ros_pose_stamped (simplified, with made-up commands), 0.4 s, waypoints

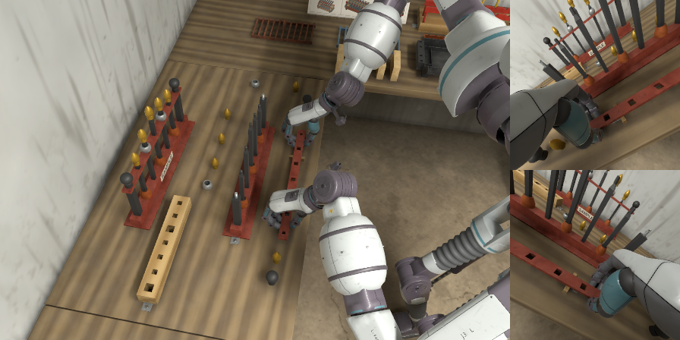R 425 -477 26, 1 1 -100, 94 -34 0, 21, tips 22 37 153, 34 78 155, 9 79 154. L 533 -172 27, 0 0 -100, -94 34 0, 22, tips 21 -35 153, 33 -77 155, 9 -78 154. Camera 724 554 1172, -9 -63 -77, -99 15 0
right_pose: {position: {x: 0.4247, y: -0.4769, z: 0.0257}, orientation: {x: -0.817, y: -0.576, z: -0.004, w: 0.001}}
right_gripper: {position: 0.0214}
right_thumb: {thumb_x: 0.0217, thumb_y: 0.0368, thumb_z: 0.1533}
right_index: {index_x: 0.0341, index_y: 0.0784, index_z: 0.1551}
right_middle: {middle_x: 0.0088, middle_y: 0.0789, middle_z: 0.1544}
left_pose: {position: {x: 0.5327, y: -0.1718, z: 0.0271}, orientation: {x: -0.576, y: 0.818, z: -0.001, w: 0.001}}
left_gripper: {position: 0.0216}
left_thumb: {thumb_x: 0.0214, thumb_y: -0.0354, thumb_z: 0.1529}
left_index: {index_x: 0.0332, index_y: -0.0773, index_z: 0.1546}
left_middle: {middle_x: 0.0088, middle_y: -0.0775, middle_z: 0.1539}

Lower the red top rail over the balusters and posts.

right_pose: {position: {x: 0.4247, y: -0.4769, z: 0.0501}, orientation: {x: -0.817, y: -0.577, z: -0.004, w: 0.001}}
right_gripper: {position: 0.0064}
right_thumb: {thumb_x: 0.0237, thumb_y: 0.0583, thumb_z: 0.1472}
right_index: {index_x: 0.0325, index_y: 0.0667, index_z: 0.1519}
right_middle: {middle_x: 0.0082, middle_y: 0.0691, middle_z: 0.1506}
left_pose: {position: {x: 0.5338, y: -0.1717, z: 0.0515}, orientation: {x: -0.575, y: 0.818, z: -0.001, w: 0.001}}
left_gripper: {position: 0.0066}
left_thumb: {thumb_x: 0.0235, thumb_y: -0.0564, thumb_z: 0.1469}
left_index: {index_x: 0.0317, index_y: -0.0662, index_z: 0.1513}
left_middle: {middle_x: 0.0083, middle_y: -0.0695, middle_z: 0.1509}
